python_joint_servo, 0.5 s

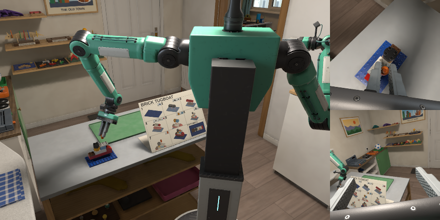R joints 13 32 31 129 -67 84 -26, 428 -289 1396, 34 94 -7, 94 -34 -2, 110. L joints 18 97 -85 108 72 -64 4, 92 637 943, -58 20 -79, 32 95 0, 14. Torso joints 857. Base. Camera -1009 79 1700, 87 16 -46, 18 -98 -1
right.servo_j([0.229, 0.553, 0.533, 2.249, -1.163, 1.472, -0.457])
right.gripper.move(0.110)
left.servo_j([0.323, 1.688, -1.475, 1.888, 1.252, -1.117, 0.069])
left.gripper.move(0.014)
torso.move(0.857)
base.move(0.000, 0.000, 0.000)

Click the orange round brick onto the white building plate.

left.servo_j([0.297, 1.692, -1.502, 1.919, 1.223, -1.079, 0.115])
left.gripper.move(0.000)
